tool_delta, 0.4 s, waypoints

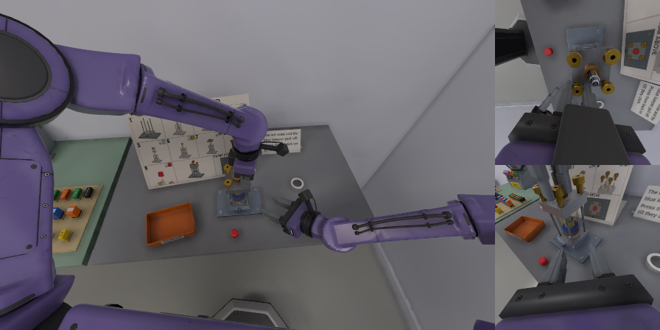R 74 584 299, -68 45 58, 65 -1 76, 44. L -1 503 343, 0 100 0, 17 0 99, 22. Base. Head 6 51. Camera 681, 0 78 62, 100 0 0

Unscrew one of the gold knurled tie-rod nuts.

R500500500 L500498498500500500515 B500500500
